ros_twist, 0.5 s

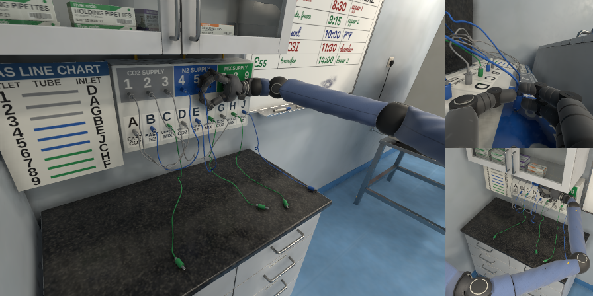R 1014 -223 429, 24 97 1, -14 2 99, 5, tips 0 -16 159, 15 9 161, -15 14 161. Base. Camera 367 320 644, 60 -64 -47, -70 -71 7

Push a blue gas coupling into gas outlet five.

twist: {linear: {x: 0.012, y: -0.002, z: 0.002}, angular: {x: 0.00, y: 0.00, z: 0.00}}
gripper: {position: 0.000}
thumb: {thumb_x: 0.000, thumb_y: -0.005, thumb_z: 0.002}
index: {index_x: 0.000, index_y: 0.005, index_z: 0.003}
middle: {middle_x: 0.000, middle_y: 0.003, middle_z: 0.002}
cmd_vel: {linear: {x: 0.000, y: 0.000}, angular: {z: 0.000}}
